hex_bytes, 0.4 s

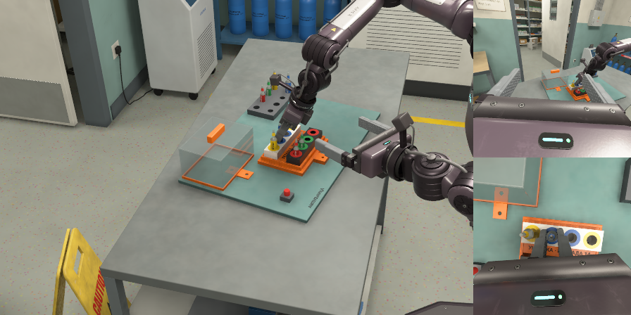R 71 1010 1492, -42 89 15, 31 -1 95, 17. L 172 713 1045, -63 7 78, 78 3 63, 110. Base. Camera 1087, -3 59 81, 100 5 0

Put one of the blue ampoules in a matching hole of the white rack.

7FE7FA805800800800C5E800800800800800800000800800800
